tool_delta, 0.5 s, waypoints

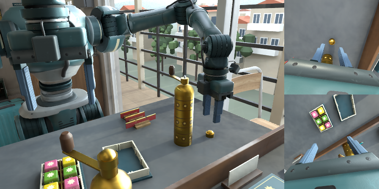R -148 142 358, 0 100 -1, 99 0 16, 92. L 200 307 600, 0 100 1, 31 1 -95, 43. Base. Camera 382, -1 36 93, 100 4 0

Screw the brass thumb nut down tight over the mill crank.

R500500500 L500502561500500500500 B500500500
